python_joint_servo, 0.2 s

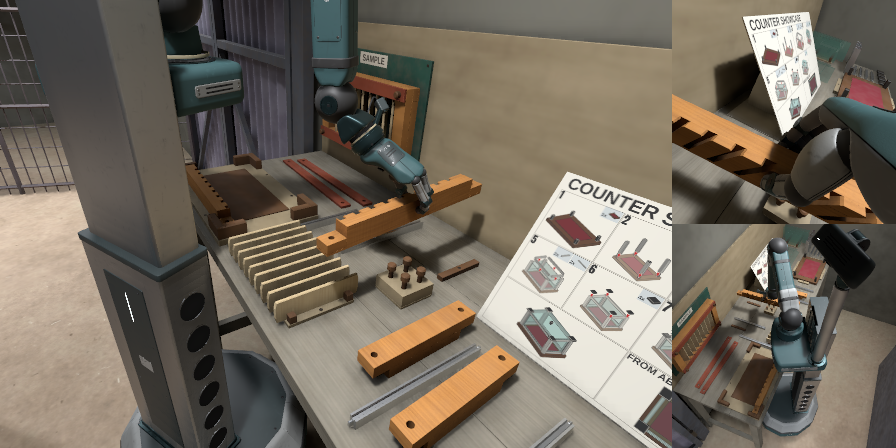R joints 79 47 130 -42 41, 187 -471 162, 43 -17 -89, -35 -94 0, 26, tips 15 26 124, 19 67 125, 5 67 125. Torso joints 870. Base. Camera -468 -692 482, 75 45 -49, 53 -85 3
arm.servo_j([1.377, 0.824, 2.261, -0.733, 0.714])
arm.gripper.move(0.026)
arm.move_thumb(0.015, 0.026, 0.124)
arm.move_index(0.019, 0.067, 0.125)
arm.move_middle(0.005, 0.067, 0.125)
torso.move(0.870)
base.move(0.000, 0.000, 0.000)

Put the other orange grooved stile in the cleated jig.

arm.servo_j([1.316, 0.824, 2.379, -0.851, 0.713])
arm.gripper.move(0.011)
arm.move_thumb(0.019, 0.061, 0.109)
arm.move_index(0.020, 0.043, 0.116)
arm.move_middle(0.005, 0.053, 0.120)
